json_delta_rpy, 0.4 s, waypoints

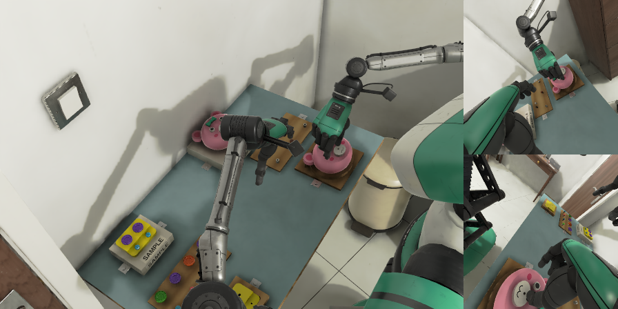R 398 -247 94, -1 6 -100, 2 100 6, 29, tips 15 13 125, 15 72 125, 6 43 74, -10 40 66, -22 39 59. L 456 -51 223, 0 0 -100, -11 99 0, 96, tips 15 28 114, 21 -121 114, 4 -123 115, -13 -122 111, -28 -117 92. Base. Camera 106 513 1044, 41 -49 -77, -82 -57 -7

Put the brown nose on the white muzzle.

{"right": {"position": {"x": 93.9, "y": -18.6, "z": -12.4}, "rotation": {"roll": 0.1, "pitch": -0.3, "yaw": 1.1}, "grip": 0.21, "thumb": {"thumb_x": 0.1, "thumb_y": 9.8, "thumb_z": -0.8}, "index": {"index_x": -0.9, "index_y": -2.8, "index_z": -0.2}, "middle": {"middle_x": 0.0, "middle_y": 0.0, "middle_z": 1.0}, "ring": {"ring_x": 0.0, "ring_y": 0.0, "ring_z": 1.0}, "little": {"little_x": 0.0, "little_y": 0.0, "little_z": 1.0}}, "left": {"position": {"x": -0.7, "y": 0.6, "z": 0.5}, "thumb": {"thumb_x": -0.1, "thumb_y": 0.1, "thumb_z": -0.1}, "middle": {"middle_x": 0.0, "middle_y": 0.0, "middle_z": -0.1}, "ring": {"ring_x": 0.1, "ring_y": 0.2, "ring_z": 0.1}, "little": {"little_x": -0.2, "little_y": -1.1, "little_z": -0.9}}, "base": {"forward": -0.1, "left": -0.1, "turn_left": 0.0}}
